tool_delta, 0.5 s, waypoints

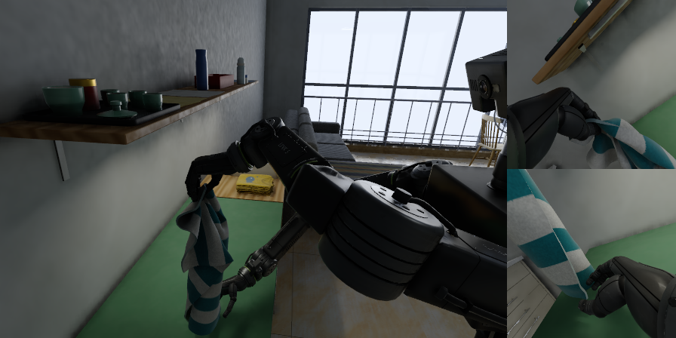R -83 656 604, -19 42 -89, -98 0 21, 26, tips 12 20 105, 18 59 105, 3 58 105, -10 59 102, -23 61 92. L -114 263 550, -37 93 3, 93 37 -7, 0, tips 11 -30 105, 18 -42 105, 2 -43 107, -10 -39 103, -23 -40 92. Base. Camera 1500, 1 35 94, 100 -2 0

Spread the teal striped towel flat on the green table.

R512493528500500500499t500501499i500500500m500500500r500500500l500500500 L500500500500500500499t510454469i496526484m502517490r500500500l500500500 B500500500
